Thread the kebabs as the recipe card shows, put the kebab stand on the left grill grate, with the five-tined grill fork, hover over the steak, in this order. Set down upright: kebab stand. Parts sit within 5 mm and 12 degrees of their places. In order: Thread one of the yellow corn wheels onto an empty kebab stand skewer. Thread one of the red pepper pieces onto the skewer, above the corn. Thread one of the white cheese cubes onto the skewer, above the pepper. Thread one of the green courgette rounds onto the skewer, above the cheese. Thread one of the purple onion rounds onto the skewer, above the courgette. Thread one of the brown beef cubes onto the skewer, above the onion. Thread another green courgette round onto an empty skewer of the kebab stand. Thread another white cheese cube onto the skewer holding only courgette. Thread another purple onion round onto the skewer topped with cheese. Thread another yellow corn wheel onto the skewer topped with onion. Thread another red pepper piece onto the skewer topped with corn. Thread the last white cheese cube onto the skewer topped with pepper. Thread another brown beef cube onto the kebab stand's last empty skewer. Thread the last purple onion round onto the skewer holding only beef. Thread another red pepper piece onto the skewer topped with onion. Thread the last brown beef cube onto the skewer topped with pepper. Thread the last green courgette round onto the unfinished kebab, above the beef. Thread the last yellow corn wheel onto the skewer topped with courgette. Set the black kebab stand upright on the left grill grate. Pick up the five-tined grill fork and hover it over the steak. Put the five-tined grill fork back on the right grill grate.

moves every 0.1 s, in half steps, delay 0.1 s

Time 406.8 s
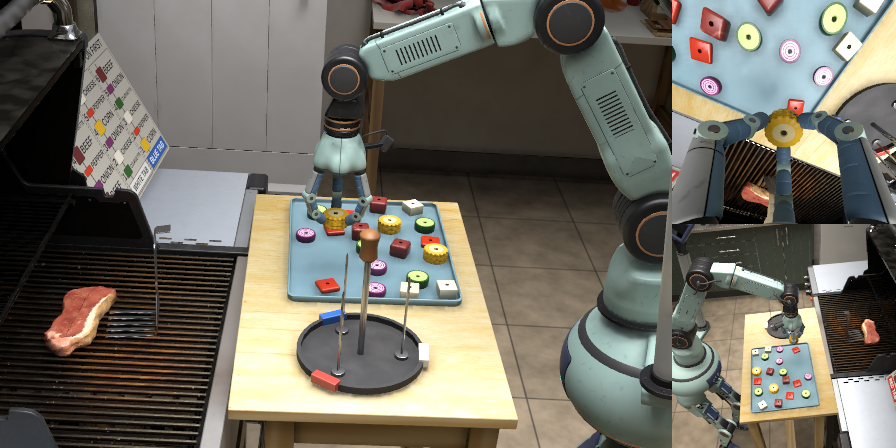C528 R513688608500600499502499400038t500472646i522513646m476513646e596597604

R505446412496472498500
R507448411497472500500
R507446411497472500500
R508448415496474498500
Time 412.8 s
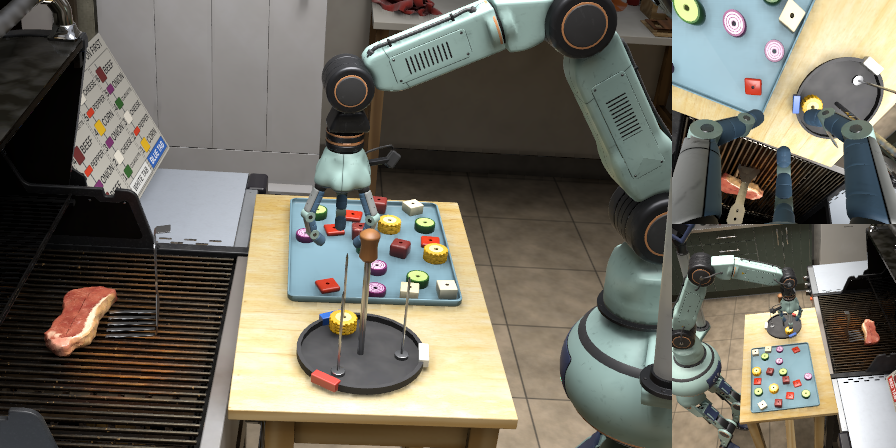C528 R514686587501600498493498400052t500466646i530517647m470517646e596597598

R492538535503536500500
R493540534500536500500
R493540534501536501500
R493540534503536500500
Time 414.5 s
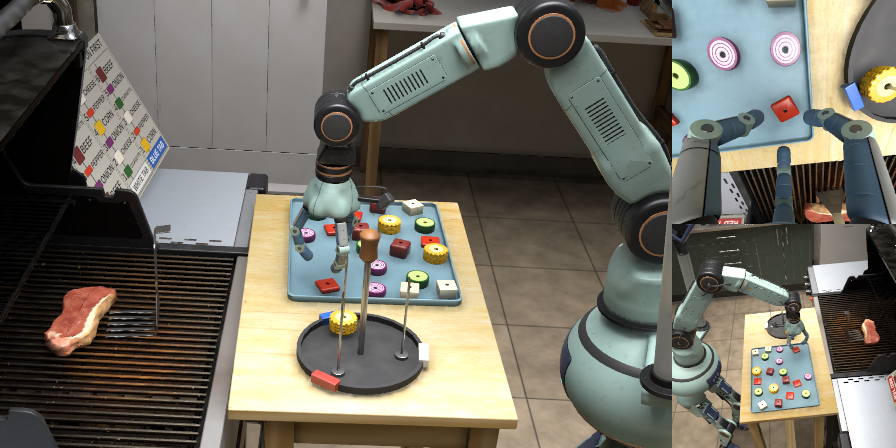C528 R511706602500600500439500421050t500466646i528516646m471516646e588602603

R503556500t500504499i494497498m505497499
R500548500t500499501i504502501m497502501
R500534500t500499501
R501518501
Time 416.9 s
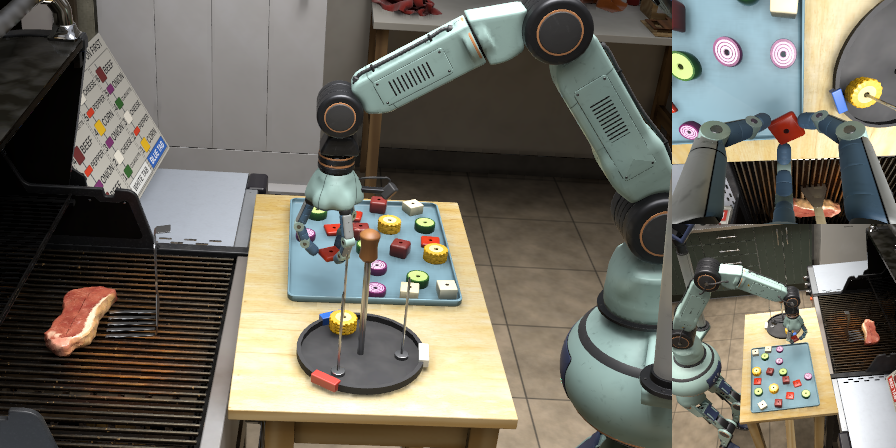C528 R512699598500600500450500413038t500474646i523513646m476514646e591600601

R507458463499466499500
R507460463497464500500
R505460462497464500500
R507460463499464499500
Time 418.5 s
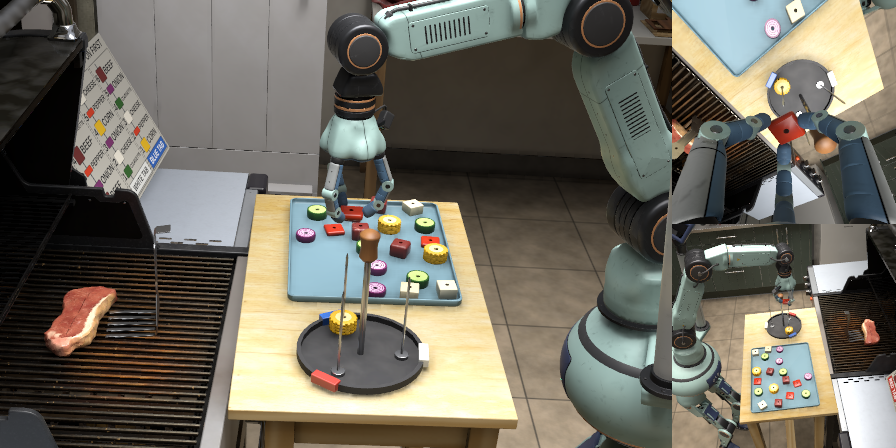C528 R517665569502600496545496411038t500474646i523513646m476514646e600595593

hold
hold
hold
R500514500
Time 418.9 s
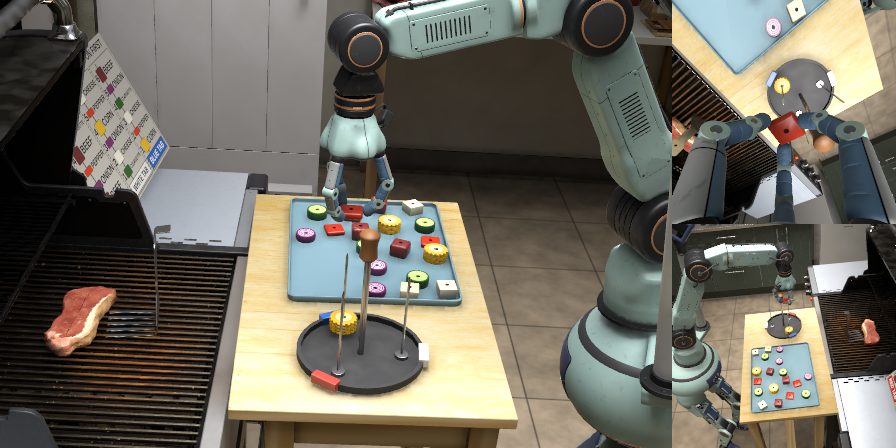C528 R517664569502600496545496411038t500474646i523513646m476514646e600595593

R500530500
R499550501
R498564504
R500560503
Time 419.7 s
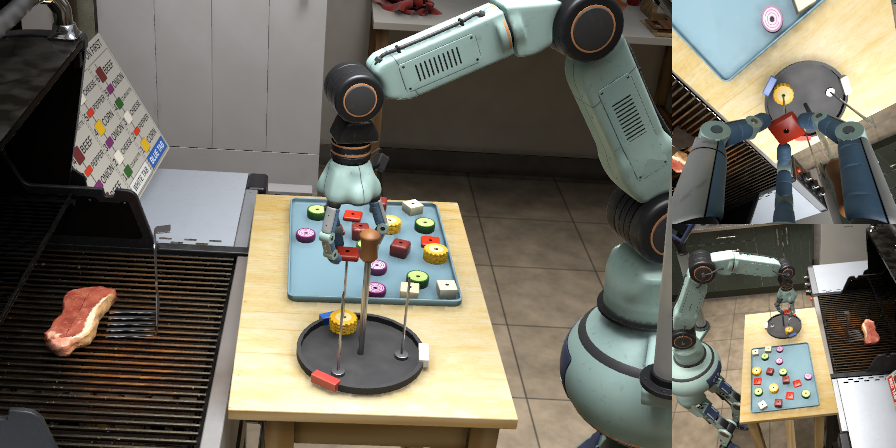C528 R517684569502600496545496411037t500474646i523513646m476514646e596596593

R500562500t500504499i495497498m507496498
R500570500
R500568500
R501552501t500506498i493497497m508495497
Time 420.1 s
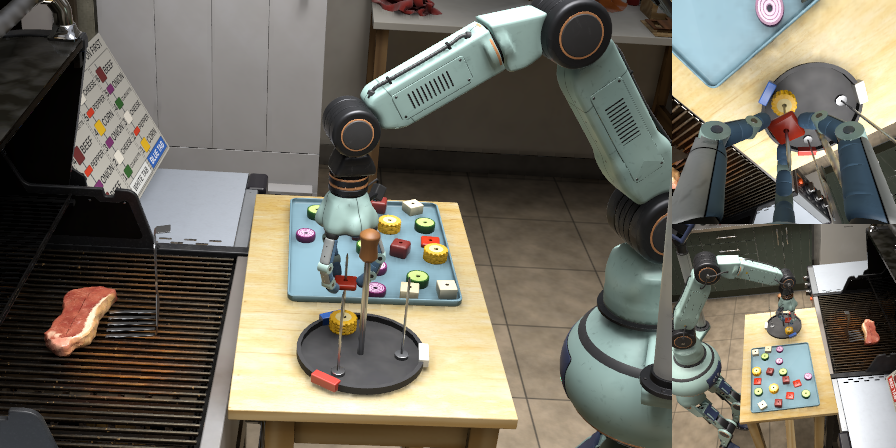C528 R517698569502600496545496411038t500474647i523513646m476514646e593599592

R501534501t500507498i492496497m509495497
R500518500t500506498i493497498m508495497
Rt500505498i495497498m507496497
hold
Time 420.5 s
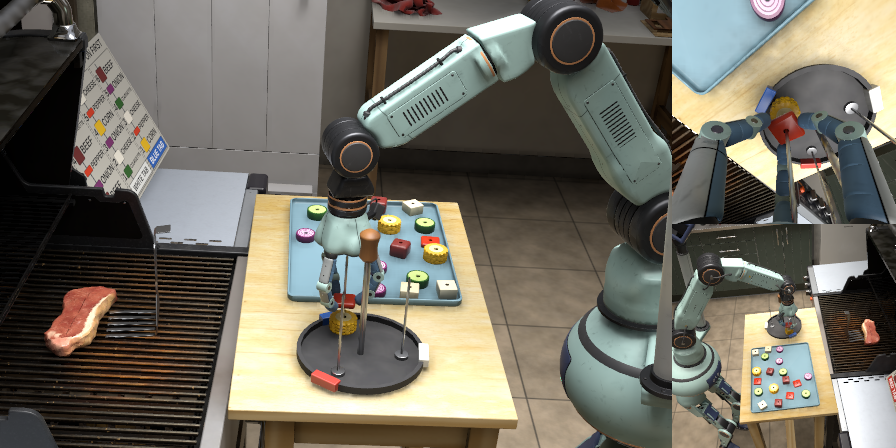C528 R517704569502600496545496411038t500474646i523513646m476514646e590601592

hold
Rt500502499i497499499m503498499
Rt500500501i499500500m500500501
Rt500498500i502501500m498501500
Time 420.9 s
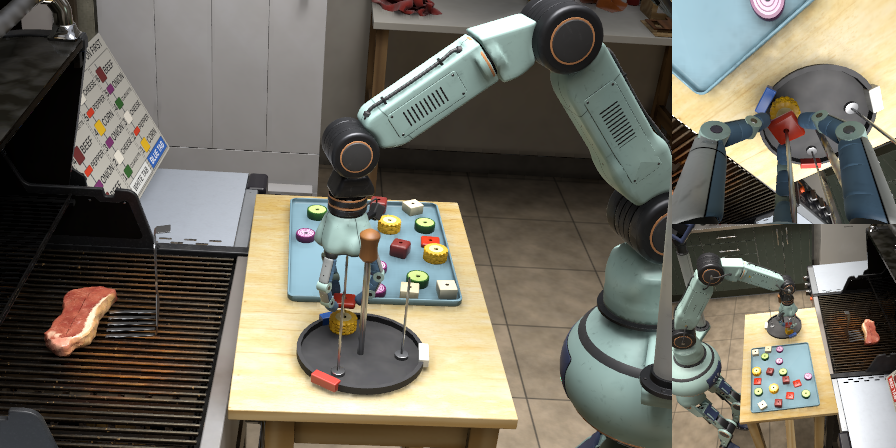C528 R517704569502600496545496411039t500473646i523513646m475514646e590601592

Rt500496500i504502500m496502500
Rt500494499i505503500m495502499
R500498500m496502500
Rt500497500m499501500
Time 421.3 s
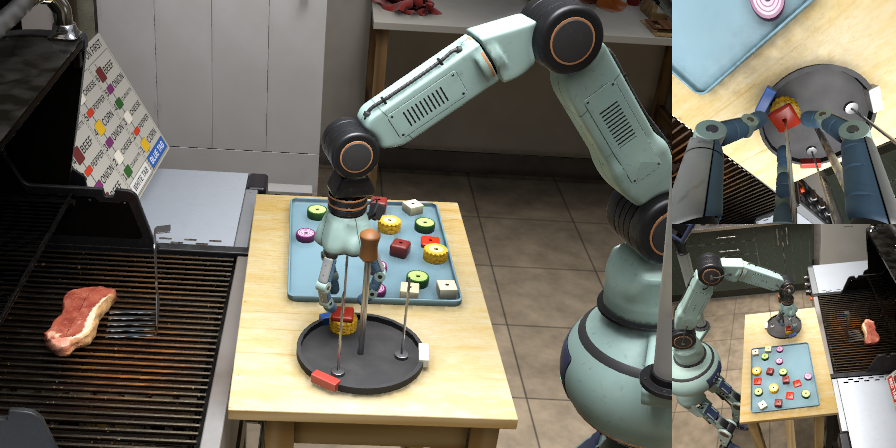C528 R517704569502600496545496411048t500468646i527516646m471516646e590601592

hold
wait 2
R500488500t500502500i498499500m502499500
R500470500t500505499i493496499m506496499
R500446500t500501500i498499500m501499500
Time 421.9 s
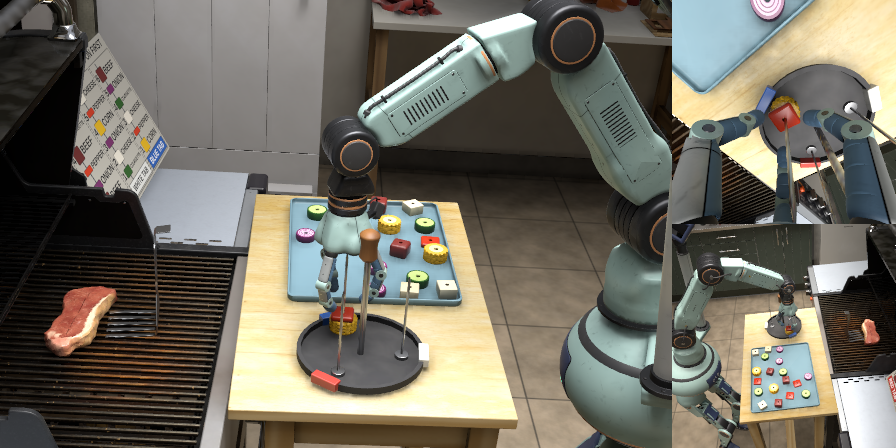C528 R517703569502600496545496411050t500467646i529516646m471517646e590601592

R500424500i501500500
R503410500m498501501
R507410504
R521430516
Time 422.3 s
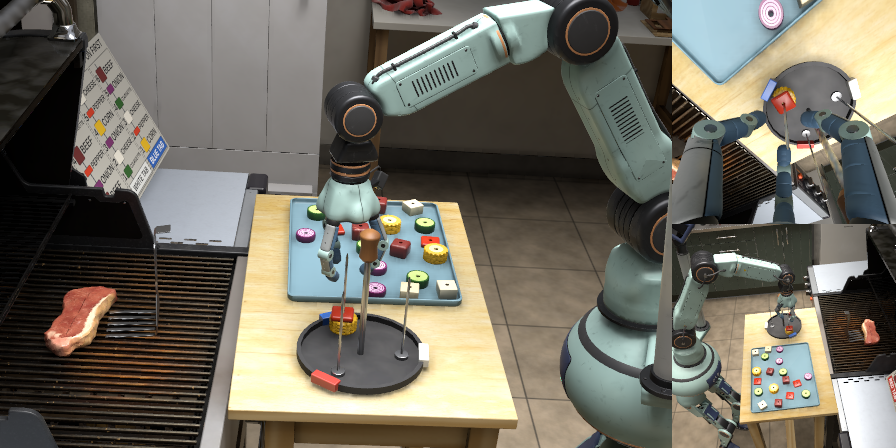C528 R517688569501600496545496411047t500468646i527515646m473516646e596597593

R537456531
R554486545
R566514556503498500500
R566536558
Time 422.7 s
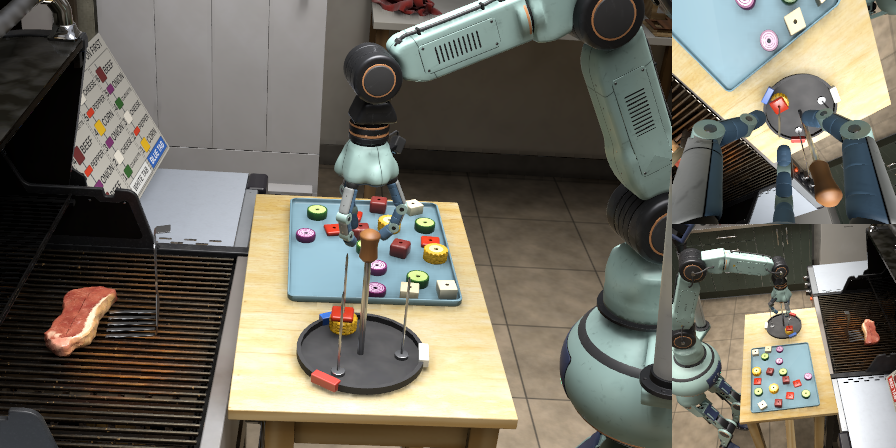C528 R525677576501600496545496411048t500468646i528516646m472516647e606592597

R562550557503500500500
R554564554503500500500
R545572551503498500500
R537572545503498500500
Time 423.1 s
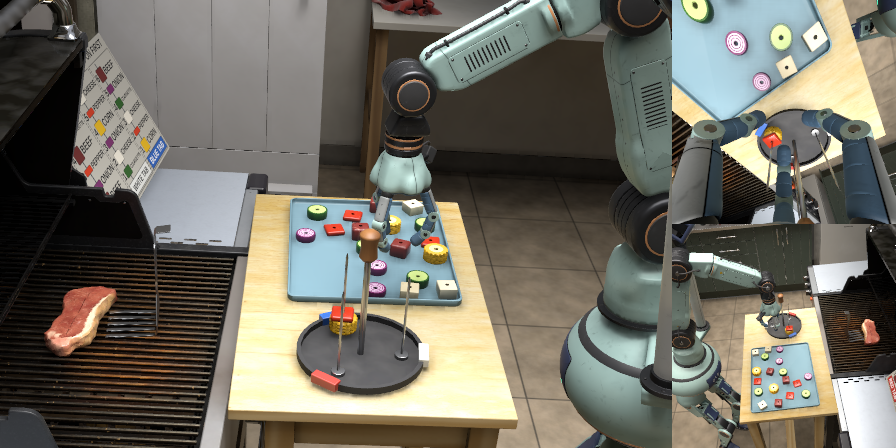C528 R538688589501600498545498411048t500468646i528516646m472516647e616588600

R532566536504500502500
R523550528
R515532519
R507514507
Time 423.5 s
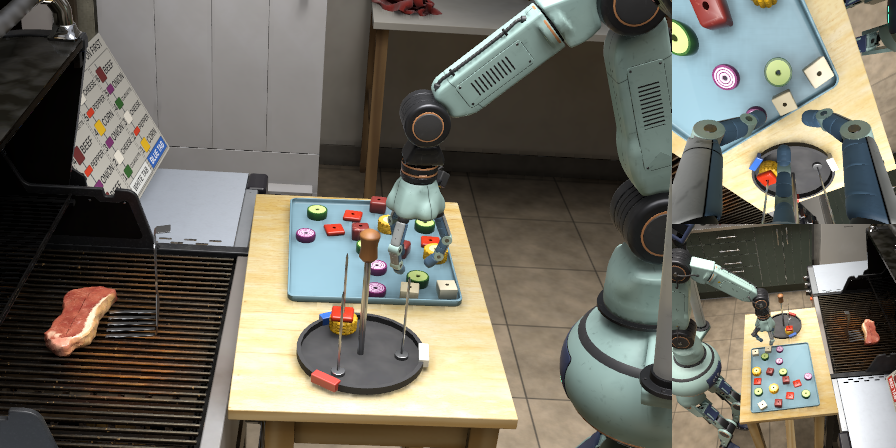C528 R545702597500600499546500411048t500468646i528516646m472516647e615588602

hold
hold
hold
hold
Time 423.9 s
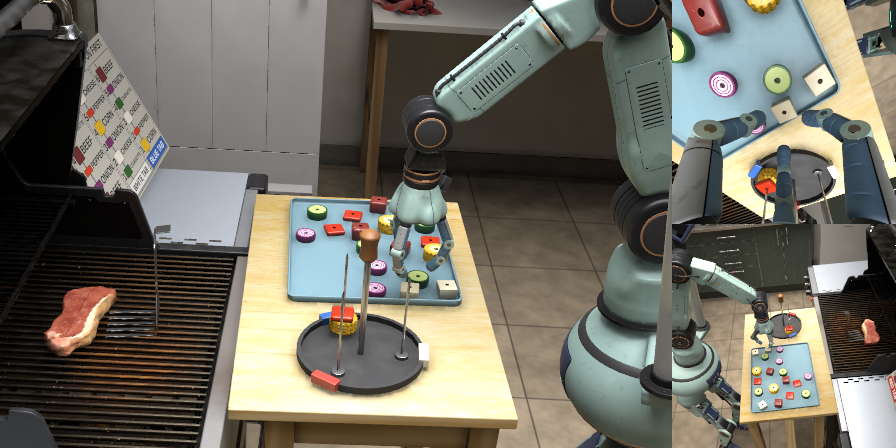C528 R546704598500600500546500411048t500468646i528516646m472516647e615588602

R499508501500504500500
R497518500500510500500
R499536499500510500500
R500548500500506500500
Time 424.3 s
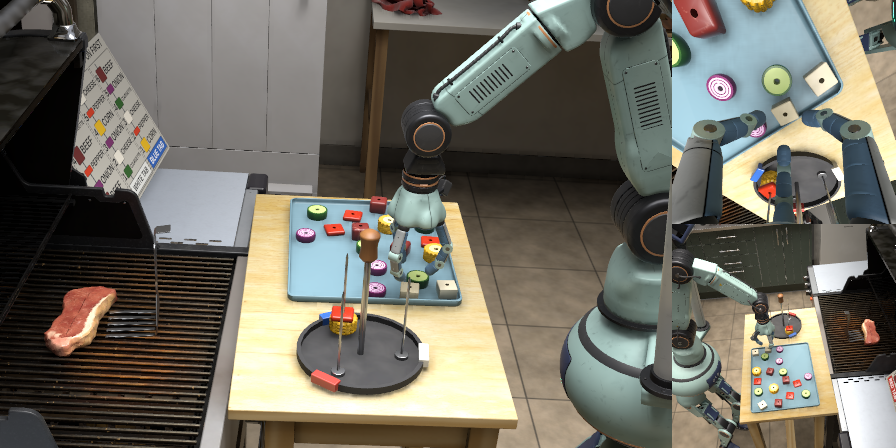C528 R546707598500600500542500409048t500468646i528516646m472516647e613589602

R500544500
R500532500
R500516500
hold
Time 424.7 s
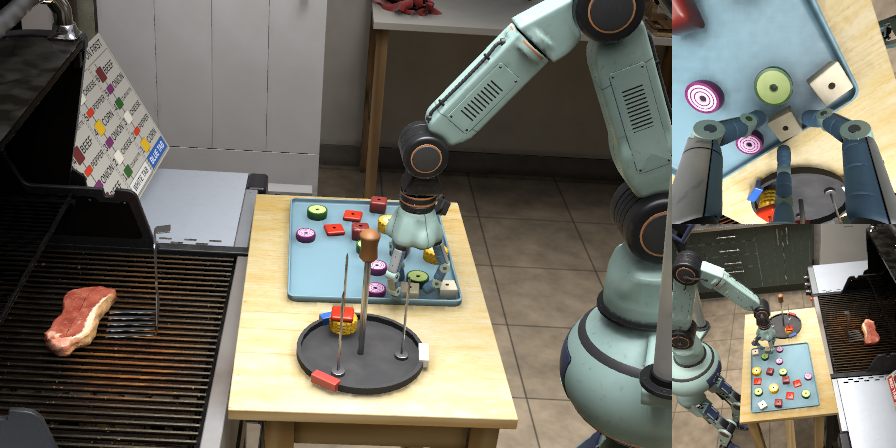C528 R546716598500600500540500409048t500468646i528516646m472516647e607591602

hold
R500502500t500505500i496498500m504498500
hold
hold
Rt500505500i496498500m504498500
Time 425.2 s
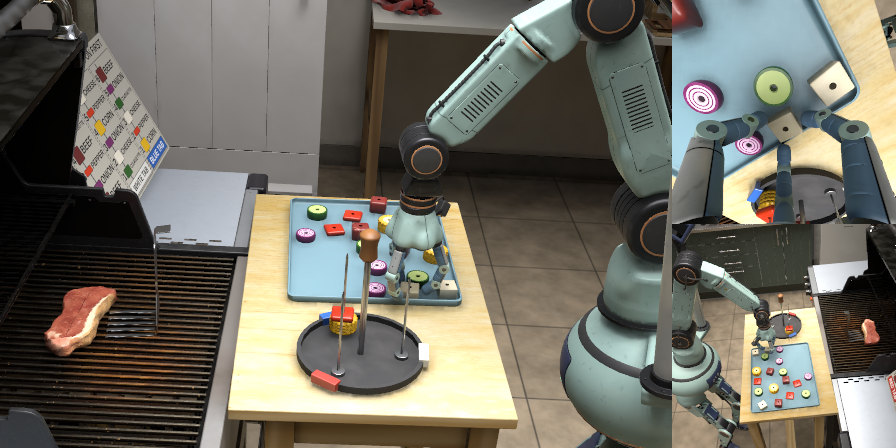C528 R546716598500600500540500409043t500471646i526514646m474515647e607591602

Ri496498500m504498500
Rt500505500m504498500
Rt500501500i499499500m502499500
Rt500504498i495497498m506496498
Rt500507497i490494496m510494496
hold
R501500501i491495496
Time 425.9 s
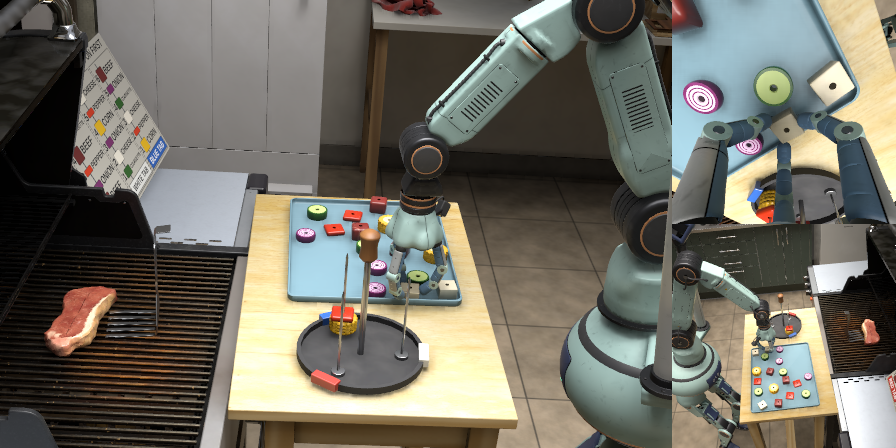C528 R546716598500600500540500409035t500476646i522513646m477513646e607591602

R501488501
R500470500t500505498i493497497m507496497
R497446497t500504498i495498498m506497498
R493426493
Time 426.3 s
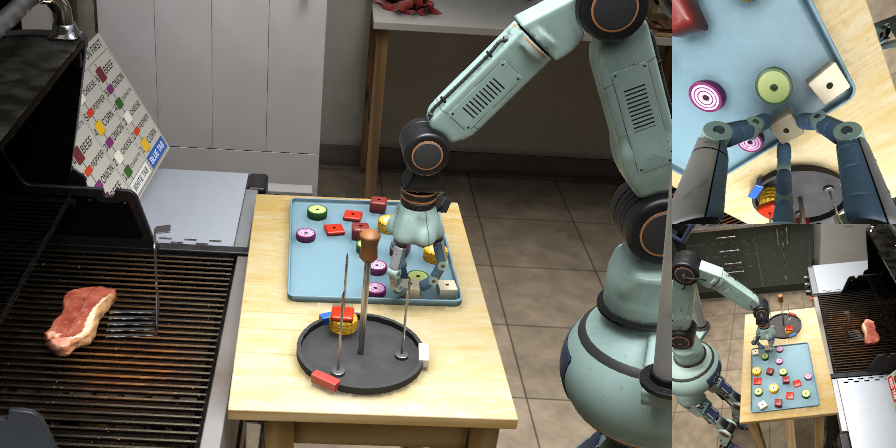C528 R546713598500600500540500409034t500476646i521512646m477513646e609590602

R481418482i495497498m506496498
R468416469499498499500t500506498i493496497m507495497
R456422456497498497500i492495497m508495497
R449430449497498497500t500507498
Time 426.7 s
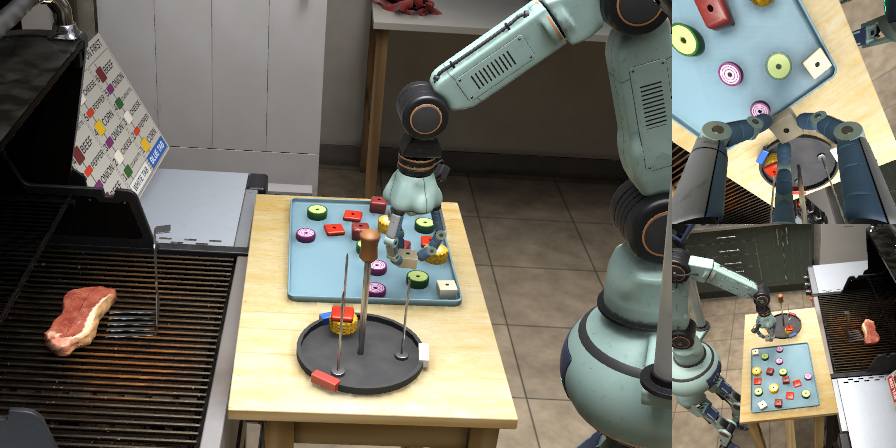C528 R542695594500600500541500409034t500476646i522512646m477513646e616588601

R446436446m509495497
R446434446497498500500m509495496
R446434446496496498500
R445434448
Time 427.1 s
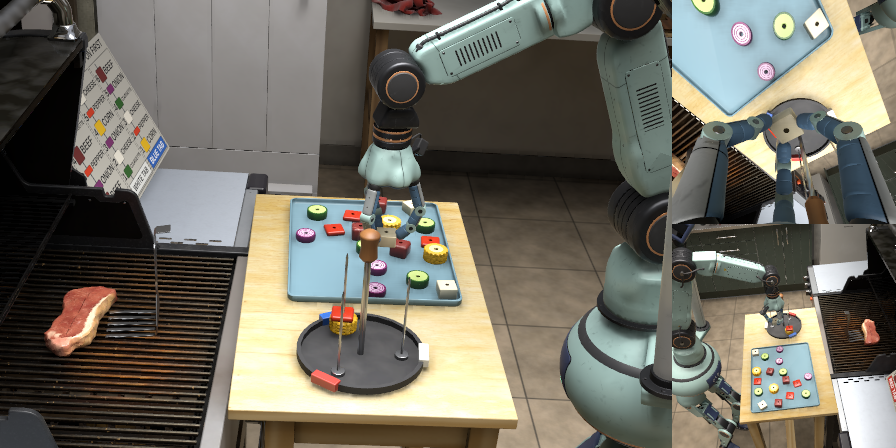C528 R531680583501600498542498409034t500476646i522512646m477513646e611589599

R449440452497498500500
R456446456497498500500
R468460467
R478476480
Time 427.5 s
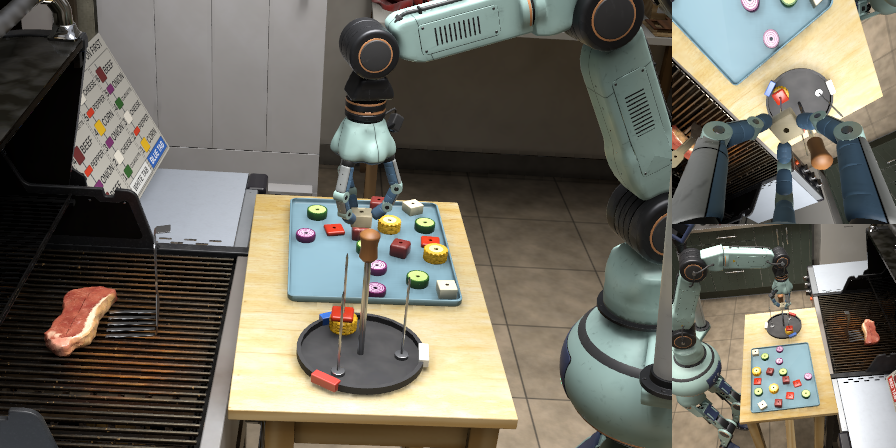C528 R520666572502600497544496410034t500476646i522512646m478513646e603593595

R489490491t500505498i493497497m506495497
Rt500504498i495498498m505496498
R500500500
hold
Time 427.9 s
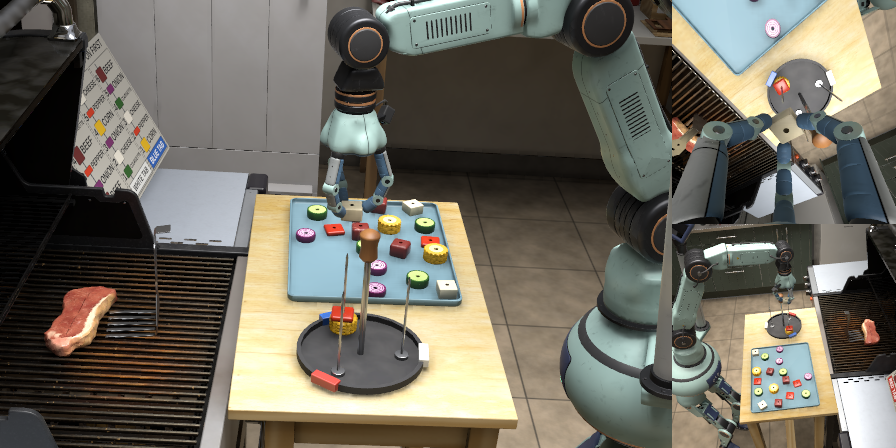C528 R517663569502600496544496410034t500476646i522512646m477513646e600595593

hold
R500514500
R499530501
R496550501
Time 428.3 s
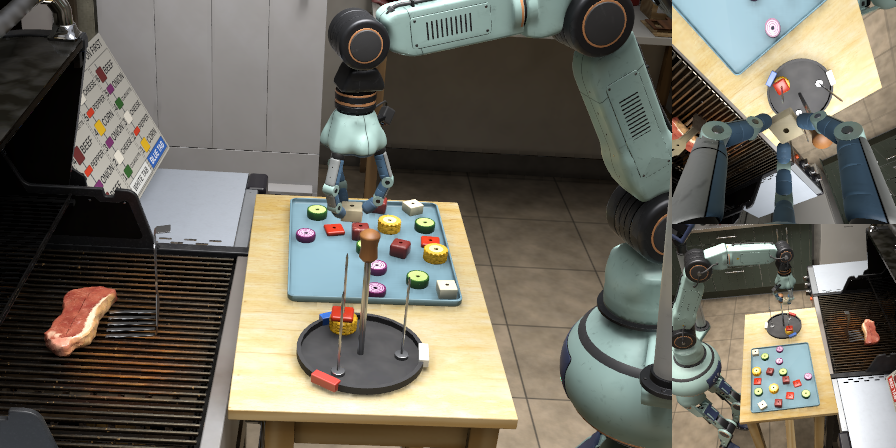C528 R517664569502600496544496410035t500475646i522512646m477513646e600595593

R496564501500498500500
R500560500
R500550500t500506498i493496497m507495497
R500544500i492496497m508495497
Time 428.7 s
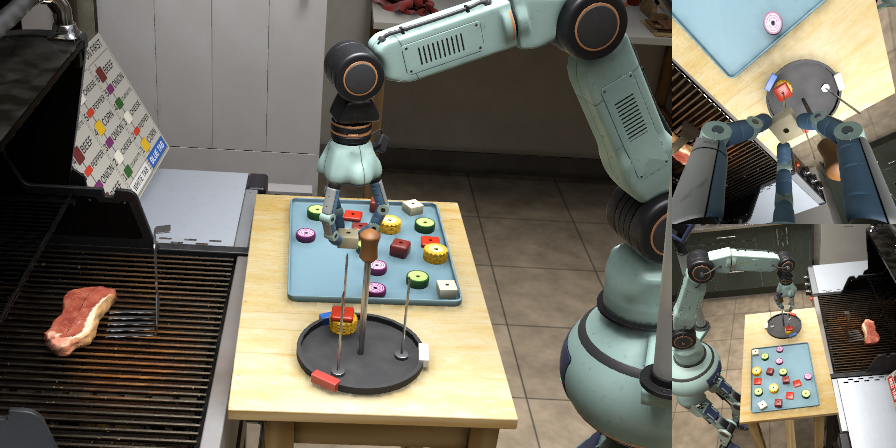C528 R517676569502600496545496411035t500475646i522512646m477513646e598596593

R500544500t500504499i495497498m506496498
R500556500
R500568500
R501574501
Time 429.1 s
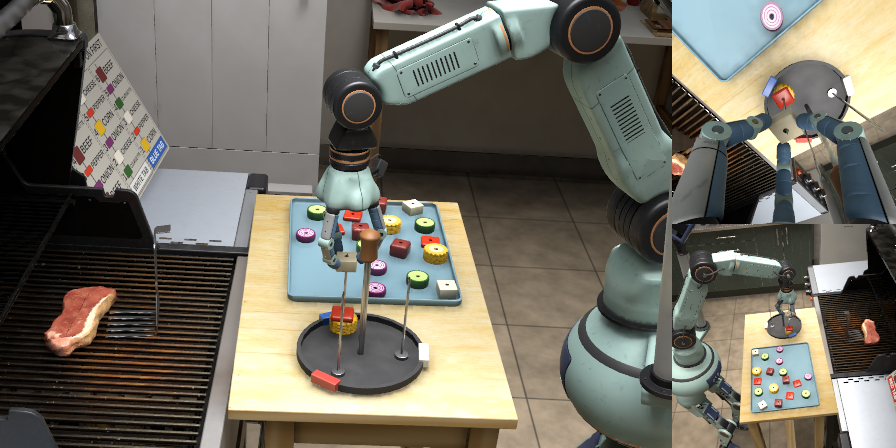C528 R517687569502600496545496411035t500475646i521512646m477513646e595597593

R501570501t500506498i494497498
R500554500t500507498m508495497
R500538500t500506498m507496498
R500518500t500504498i495497498m506496498
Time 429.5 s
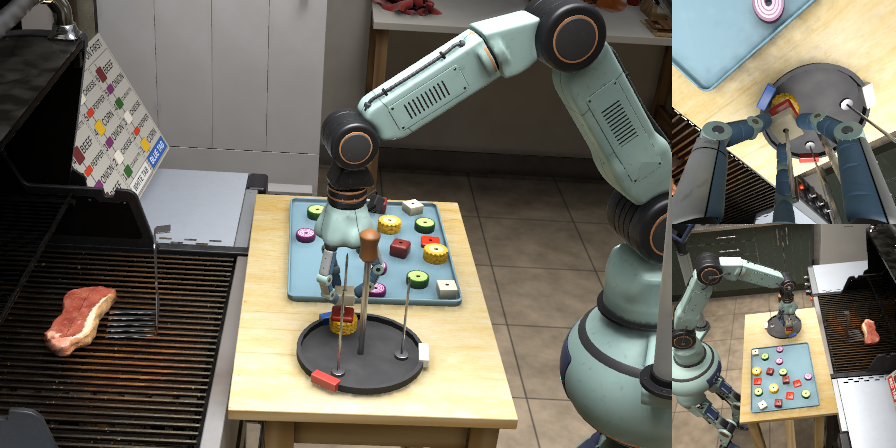C528 R517702569502600496545496411034t500476646i521512646m477513646e590600592

hold
hold
hold
Rt500504499i497498499m504497498
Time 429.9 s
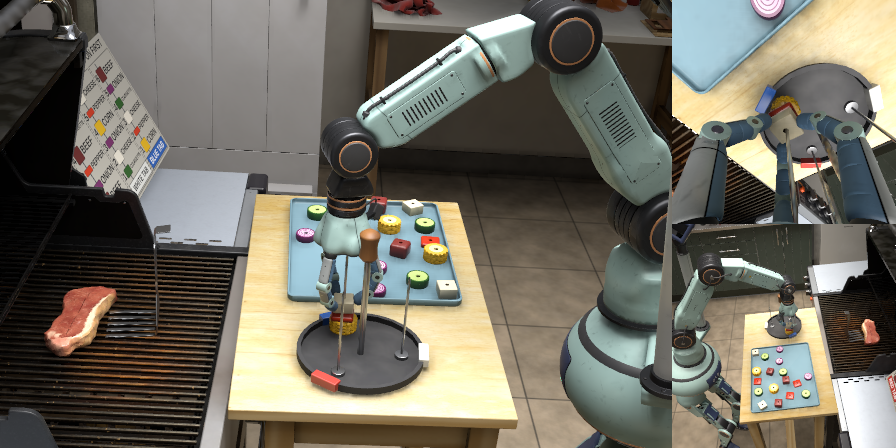C528 R517704569502600496545496411035t500475646i522512646m477513646e589601592

Rt500501500i499499500m502499500
Rt500499500i501501500m499501500
Rt500497500i503502500m497502500
Rt500496500i503502500m497502500
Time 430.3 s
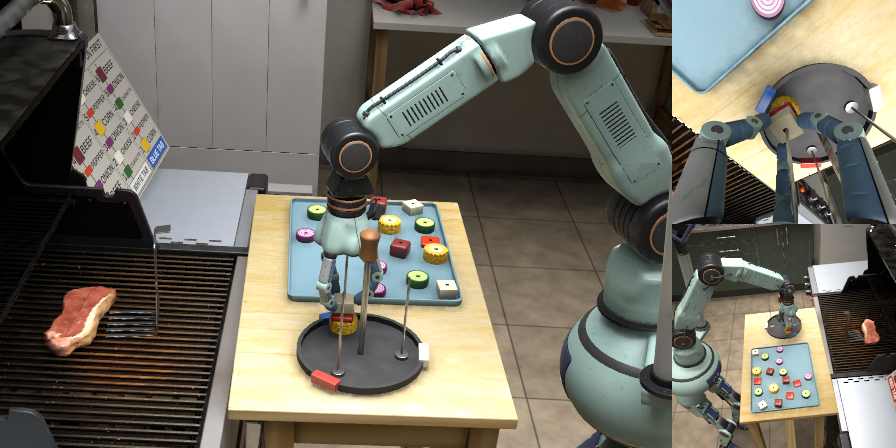C528 R517704569502600496545496411037t500474646i523513646m476514647e590601592

hold
Ri502501500
Rt500498500i502501500
Ri502501500
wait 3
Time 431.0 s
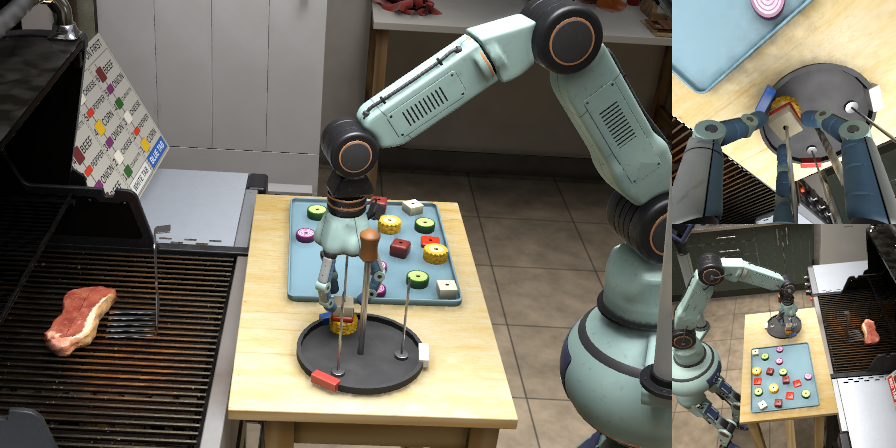C528 R517704569502600496545496411045t500469646i527515646m474515647e590601592

R500484500t500498500i501501500m498501500
R500464500
R500438500
R500416500
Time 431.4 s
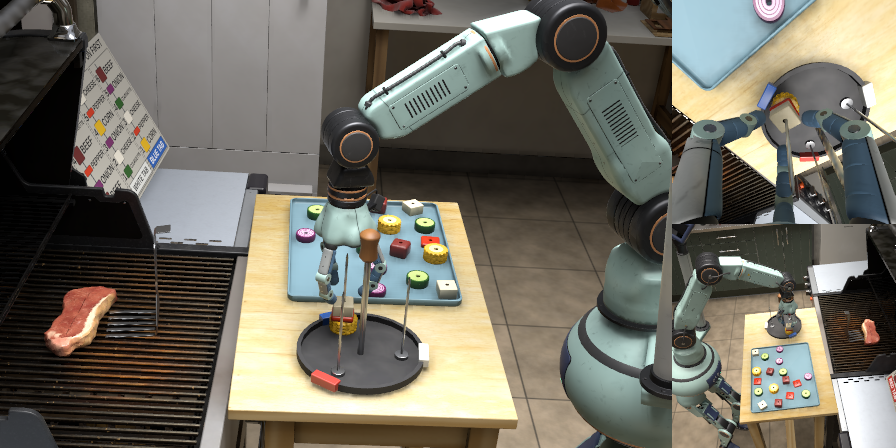C528 R517699569502600496545496411048t500468646i528516646m472516647e591600592

R500404503
R498402510
R495422527
R493448548
